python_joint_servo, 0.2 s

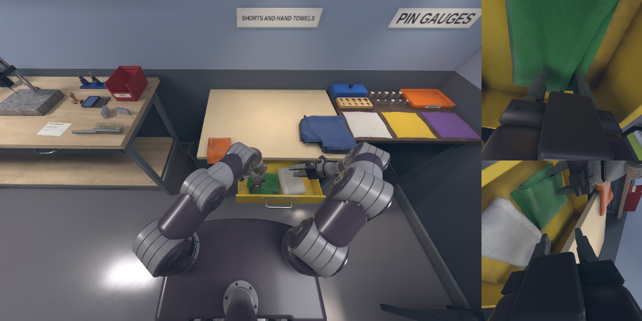R joints 40 52 44 60 -122 -65 -66, 451 -289 836, 29 76 -58, 19 55 81, 51. L joints -38 73 17 67 -5 20 -47, 431 -89 706, 6 0 -100, -100 0 -6, 52. Torso joints 728. Base. Head 0 56. Camera 14 -3 1592, 56 0 -83, 0 -100 0
right.servo_j([0.690, 0.901, 0.768, 1.049, -2.126, -1.136, -1.147])
right.gripper.move(0.051)
left.servo_j([-0.660, 1.266, 0.305, 1.162, -0.095, 0.357, -0.828])
left.gripper.move(0.052)
torso.move(0.728)
base.move(0.000, 0.000, 0.000)
head.move(0.002, 0.979)

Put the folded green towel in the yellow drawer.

left.servo_j([-0.658, 1.268, 0.303, 1.159, -0.086, 0.363, -0.837])
